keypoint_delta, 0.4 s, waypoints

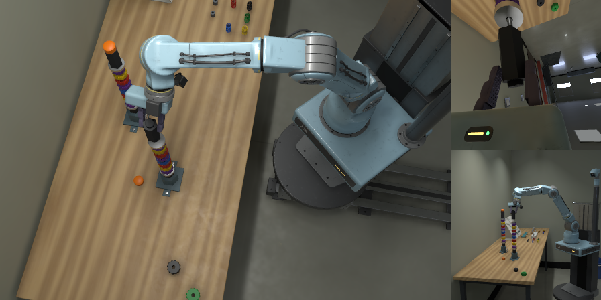R -153 1056 446, -12 86 -49, 95 -4 -30, 36. Base. Camera 2211, 1 94 34, 100 -1 0

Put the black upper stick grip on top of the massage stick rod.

R503504499513499496488500504 B500500500
